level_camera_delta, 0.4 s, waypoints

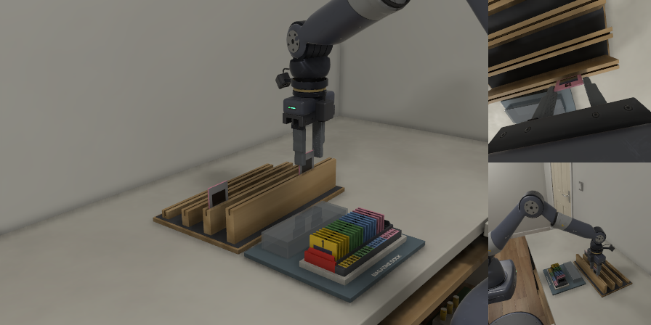R 117 349 1029, 0 100 0, 65 0 76, 51. Base. Camera 458, -1 33 94, 100 3 0

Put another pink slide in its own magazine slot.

R500498500500500500494 B500500500
